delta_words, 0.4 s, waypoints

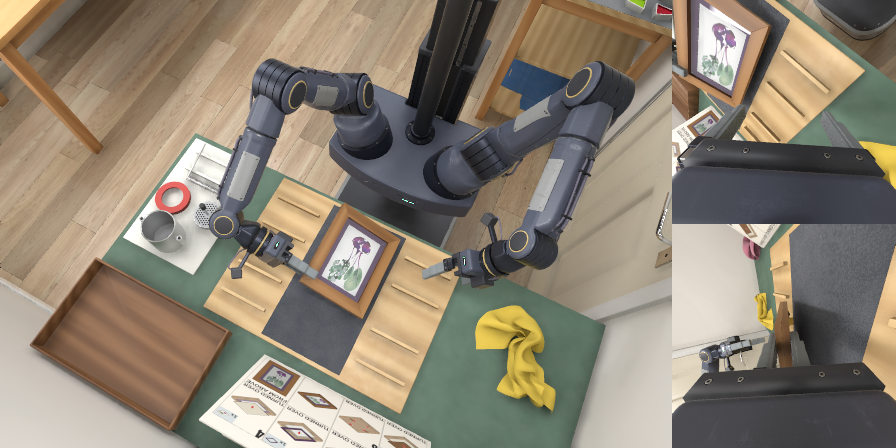R -60 1016 286, 82 37 -44, -33 93 17, 18. L 251 996 273, -52 86 -1, 86 52 2, 110. Base. Camera 1113, 0 93 37, 100 0 0

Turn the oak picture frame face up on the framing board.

R down 12 away 1 tipright 1 close 18 L right 0 B500500500
